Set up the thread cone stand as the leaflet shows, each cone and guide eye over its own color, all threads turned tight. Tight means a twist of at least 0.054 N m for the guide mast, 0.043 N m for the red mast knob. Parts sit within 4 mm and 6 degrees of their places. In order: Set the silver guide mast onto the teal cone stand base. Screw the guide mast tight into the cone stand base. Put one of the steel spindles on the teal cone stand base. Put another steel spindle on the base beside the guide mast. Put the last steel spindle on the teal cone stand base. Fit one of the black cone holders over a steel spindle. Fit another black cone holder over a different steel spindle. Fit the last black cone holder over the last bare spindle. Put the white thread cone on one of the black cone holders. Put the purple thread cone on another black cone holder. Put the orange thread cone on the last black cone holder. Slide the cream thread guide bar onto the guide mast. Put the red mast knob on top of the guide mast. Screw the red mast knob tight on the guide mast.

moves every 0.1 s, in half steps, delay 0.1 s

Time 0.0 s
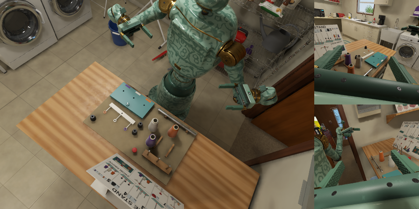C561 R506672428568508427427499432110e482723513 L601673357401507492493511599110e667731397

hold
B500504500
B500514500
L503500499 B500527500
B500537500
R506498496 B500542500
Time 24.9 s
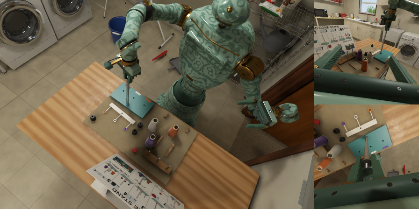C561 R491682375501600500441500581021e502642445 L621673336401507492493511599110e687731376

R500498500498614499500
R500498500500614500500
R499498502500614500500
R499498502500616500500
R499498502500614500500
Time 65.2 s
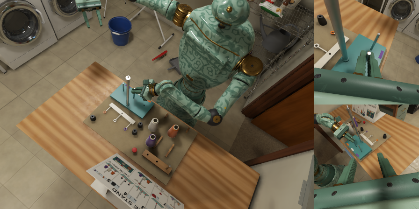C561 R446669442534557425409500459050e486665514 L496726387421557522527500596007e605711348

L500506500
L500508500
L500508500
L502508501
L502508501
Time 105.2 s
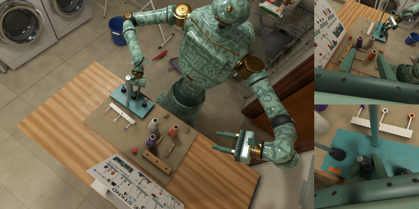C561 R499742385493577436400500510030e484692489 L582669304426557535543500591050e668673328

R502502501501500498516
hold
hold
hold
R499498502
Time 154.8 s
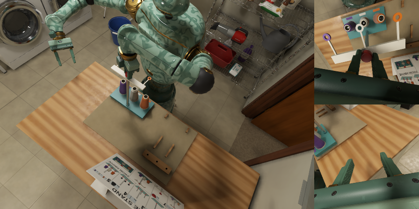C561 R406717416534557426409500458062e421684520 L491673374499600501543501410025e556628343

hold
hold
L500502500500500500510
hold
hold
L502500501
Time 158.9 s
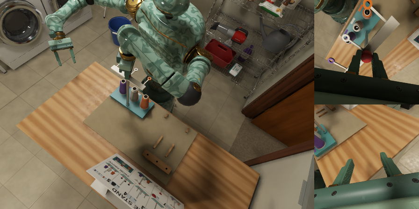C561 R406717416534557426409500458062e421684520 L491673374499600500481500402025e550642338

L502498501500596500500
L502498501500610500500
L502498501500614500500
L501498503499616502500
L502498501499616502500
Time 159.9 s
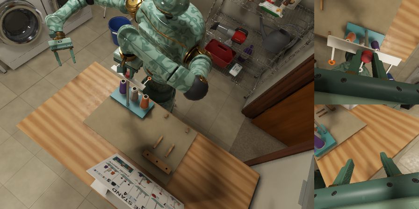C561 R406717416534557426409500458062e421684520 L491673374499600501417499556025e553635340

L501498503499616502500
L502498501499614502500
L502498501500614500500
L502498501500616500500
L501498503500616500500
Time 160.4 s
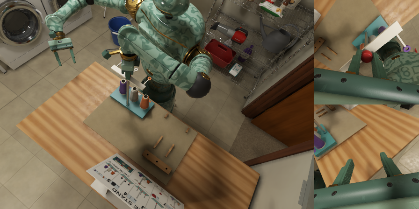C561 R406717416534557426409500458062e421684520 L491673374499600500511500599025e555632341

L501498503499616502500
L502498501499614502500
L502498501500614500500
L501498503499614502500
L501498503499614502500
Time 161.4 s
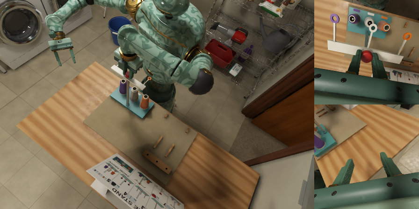C561 R406717416534557426409500458062e421684520 L491674374499600500576501435025e556629343

L501498503500558500500
L501498503500526500500
hold
hold
L502498501500500500510
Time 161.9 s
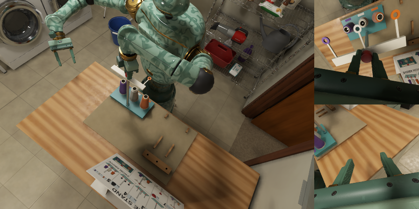C561 R406717416534557426409500458062e421684520 L491674374499600500540500408025e556628343

hold
hold
L502498501
L502498501500494500500
L502500501500470500500
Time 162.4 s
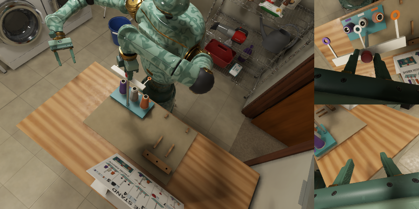C561 R406717416534557426409500458062e421684520 L491673374499600500540500408035e556628343

L500500500500442500500
L500500500500414500500
L501498503500396500500
L501498503502386501500
L502500501502384501500
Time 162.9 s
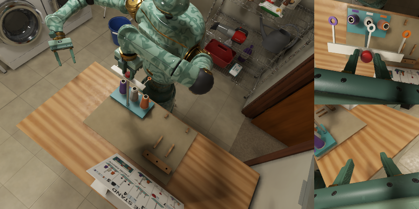C561 R406717416534557426409500458062e421684520 L491673374499600500585501447035e556629343

L503500499500384500500
L500498500500384500500
L499498502500384500500
L502500501500386500500
L502500501500386500500
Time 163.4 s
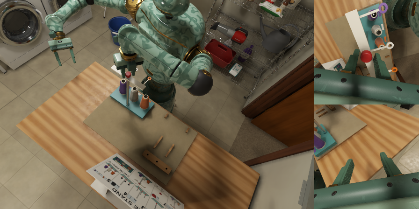C561 R406717416534557426409500458062e421684520 L491673374499600500586501551035e555630342

L502500501502386501500
L500498500502386501500
L500498500501386498500
L502500501501386498500
L502500501500386500500
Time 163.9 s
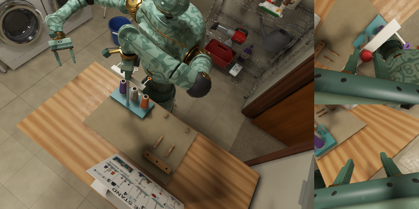C561 R406717416534557426409500458062e421684520 L491673374499600500496500600035e555632342

L502500501500384500500
L502498501500384500500
L500500500500386500500e491516495
L499500502500384500500
L502500501501384498500
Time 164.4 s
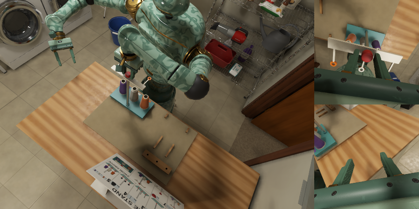C561 R406717416534557426409500458062e421684520 L491673374499600500410499544035e554635340

L502498501501384498500
L502498501500386500500
L500500500500386500500
L500500500502386501500
L501498503500388500500
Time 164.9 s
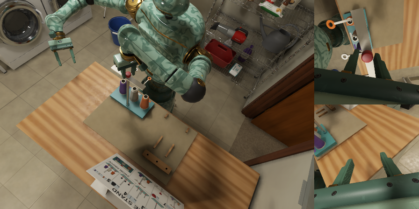C561 R406717416534557426409500458062e421684520 L491673374499600500420500441035e552638339

L502500501500406500500
L502500501500428500485
L500500500500458500500
hold
hold
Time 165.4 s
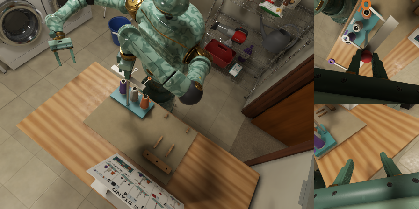C561 R406717416534557426409500458062e421684520 L491673374499600500483500401025e550641338

L501498503500506500500
L501498503500530500494
L501498503500558500500
L501498503500586500500
L501498503500604500500
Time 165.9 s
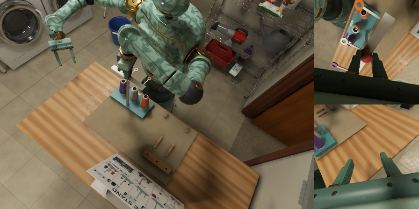C561 R406717415534557426409500458062e421684520 L491673374499600500469500405025e551640339

L501498503500614500500
L501498503500616500500
L501498503500616500500
L503498503500614500500
L503498503499616502500
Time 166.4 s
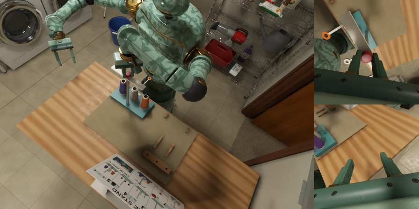C561 R406717416534557426409500458062e421684520 L491673374499600500401500485025e553636340

L503498503499616502500
L503498503500614500500
L503498503500616500500
L503498503500616500500
L503498503500616500500
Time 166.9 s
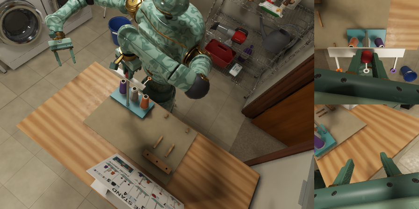C561 R406717416534557426409500458062e421684520 L491673374499600500440500580025e554633341

L503498503500618500500
L503498503500618500500
L503498503500616500500
L503498503500614500500
L503498503499618502500
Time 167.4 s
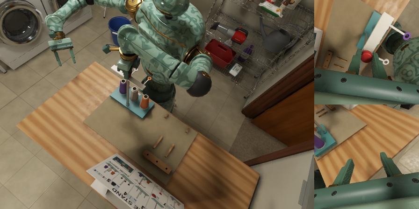C561 R406717416534557426409500458062e421684520 L491673374499600500542500591025e555631342

L503498503499616502500
L504498501500616500500
L504498501500616500500
L503498503499616502500
L503498503499614502500
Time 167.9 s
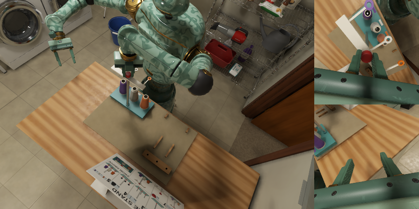C561 R406717416534557426409500458062e421684520 L491674374499600500600501504025e556629343

L503498503500616500500
L503498503500612500500
L503498503500596500500
L503498503500572500500
L503498503500542500500
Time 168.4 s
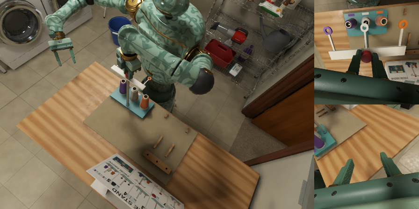C561 R406717415534557426409500458062e421684520 L491674374499600500562501421025e556628343

L503496503500516500500
hold
hold
L503496503500498500510
hold
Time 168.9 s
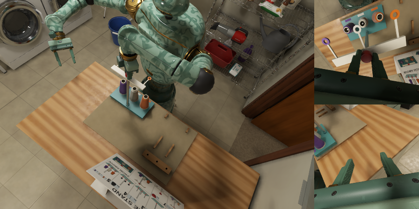C561 R406717415534557426409500458062e421684520 L491674374499600500539501408025e556628343

hold
hold
L500500500500496500500
L500500500500472500500
L502500501500442500500
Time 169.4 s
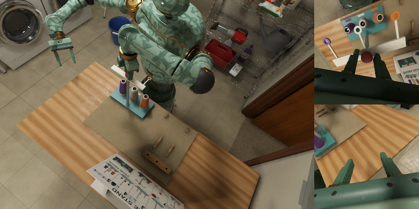C561 R406717416534557426409500458062e421684520 L491673375499600500540501408035e557628343

L502500501500412500500
L500500500500394500500
L500500500502388501500
L502498501502386501500
L502498501501386498500
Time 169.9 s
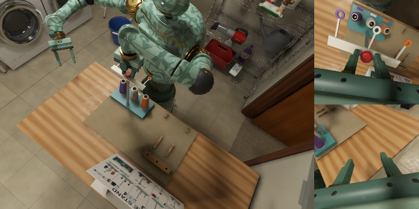C561 R406717416534557426409500458062e421684520 L491673375499600500594501467035e556629343

L502500501501384498500
L500500500500384500500
L500500500500386500500
L502498501500384500500
L502500501500386500500
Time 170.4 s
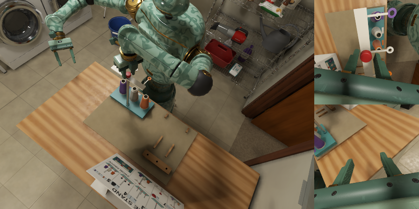C561 R406717416534557426409500458062e421684520 L491673374499600500574500568035e555630342

L500500500500384500500
L500500500500384500500
L501498503500386500500
L502498501500384500500
L502500501500386500500
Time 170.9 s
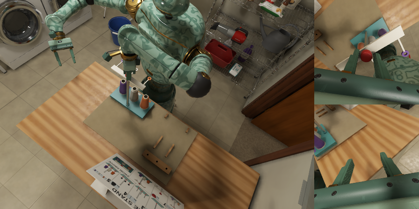C561 R406717416534557426409500458062e421684520 L491673375499600500475500597035e555632341

L500500500500386500500e492518493
L500500500500384500500
L500500500502386501500
L502498501502386501500
L502500501501384498500
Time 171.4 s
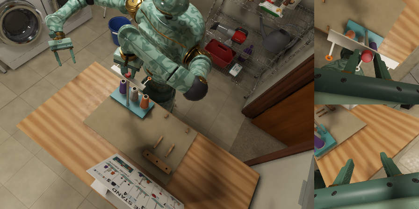C561 R406717416534557426409500458062e421684520 L491674374499600500403499523035e553636340

L502500501501386498500
L499500502500386500500
L502500501500384500500
L502498501500390500500
L500500500502404501500
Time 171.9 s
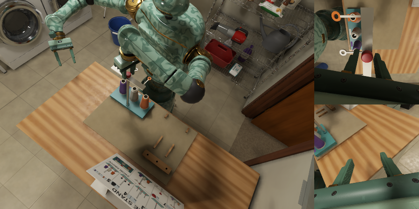C561 R406717416534557426409500458062e421684520 L491674374499600500434499425035e551639339

L499500502502426501485
L502500501501458498500
hold
hold
L502498501500506500493
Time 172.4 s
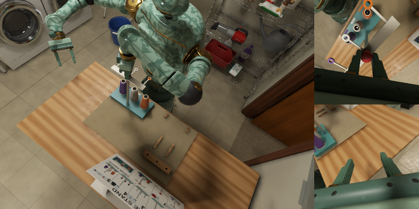C561 R406717416534557426409500458062e421684520 L491674374499600500484500401025e550641338

L501498503500530500504
L501498503500558500500
L502498501500586500500
L502498501499606502500
L503498503499614502500
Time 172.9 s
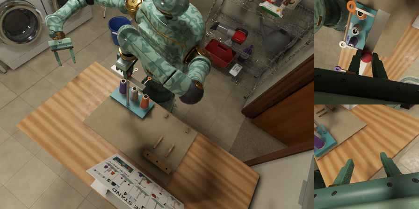C561 R406717416534557426409500458062e421684520 L491674374499600500447500416025e551639339

L501498503499614502500
L501498503497616501500
L504498501497616501500
L502498501499614502500
L501498503500616500500
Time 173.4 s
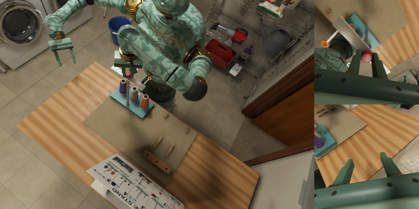C561 R406717416534557426409500458062e421684520 L491674374499600500400499506025e553635340

L503498503500614500500
L503498503499616502500
L503498503499616502500
L503498503500614500500
L503498503500616500500
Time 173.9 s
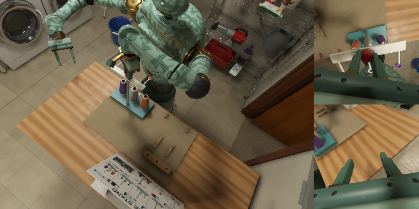C561 R406717415534557426409500458062e421684520 L491674374499600500459500591025e555633341

L503498503500616500500
L503498503500616500500
L503498503500614500500
L503498503500616500500
L503498503499616502500
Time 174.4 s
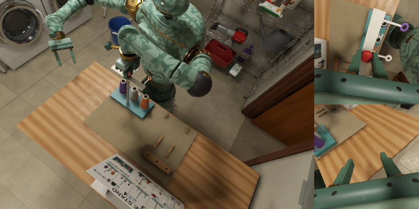C561 R406717415534557426409500458062e421684520 L491674374499600500561500579025e555631342

L503498503499614502500
L503498503499616502500
L503498503500616500500
L503498503500616500500
L503498503499616502500
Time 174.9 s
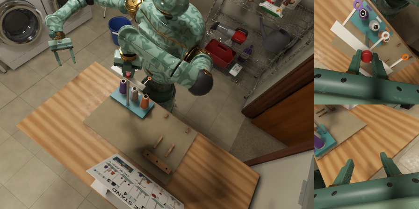C561 R406717415534557426409500458062e421684520 L491674374499600500599501483025e556629343

L503498503499614502500
L503498503500598500500
L503498503500574500500
L503498503500540500500
L503498503500514500500
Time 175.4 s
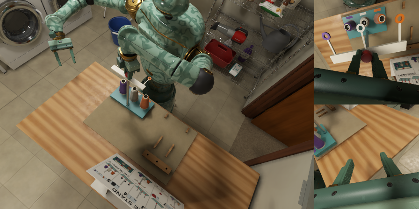C561 R406717416534557426409500458062e421684520 L491674374499600500545501411025e556628343

hold
hold
L503498503500500500510
hold
hold
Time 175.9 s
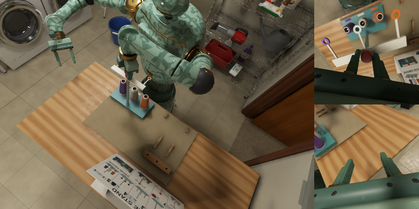C561 R406717416534557426409500458062e421684520 L491674374499600500539501408035e556628343

L502498501
L502498501500484500500
L502498501500456500500
L502500501500426500500
L500500500502404501500
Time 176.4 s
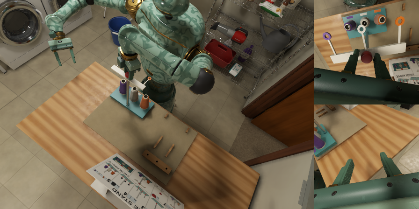C561 R406717416534557426409500458062e421684520 L491674375499600500558501419035e557628343

L500500500502390501500
L500500500501386498500
L502500501501384498500
L502498501500386500500
L502498501500384500500
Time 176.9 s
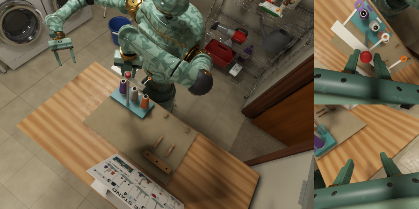C561 R406717416534557426409500458062e421684520 L491674375499600500600501509035e556629343

L500500500502386501500
L500500500502386501500
L502500501500386500500
L502500501500384500500
L500498500500386500500
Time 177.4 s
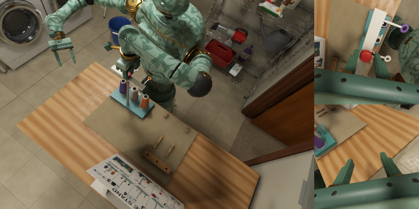C561 R406717416534557426409500458062e421684520 L491674374499600500539500592035e555631342

L500498500500384500500
L502500501500384500500
L502500501501384498500
L502500501503384499500
L499500502500386500500
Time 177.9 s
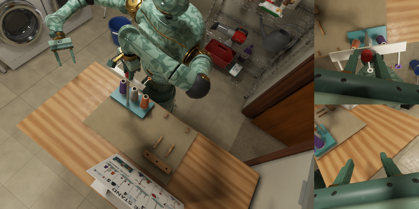C561 R406717416534557426409500458062e421684520 L491674374499600500437499578035e554633341

L500500500500384500500
L502498501500386500500
L502498501500386500500
L500500500500386500500e489518494
L500500500502384501500
